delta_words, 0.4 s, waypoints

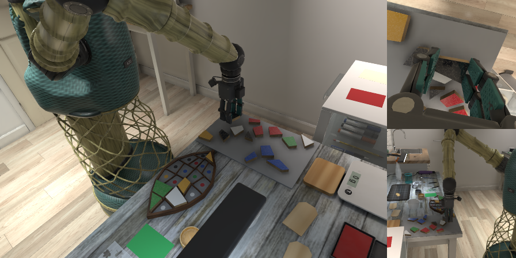R 85 600 765, 0 100 0, 70 0 71, 49. Camera 668, -6 65 75, 100 10 0

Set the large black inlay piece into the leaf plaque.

R left 43 near 42 cw 36 close 6
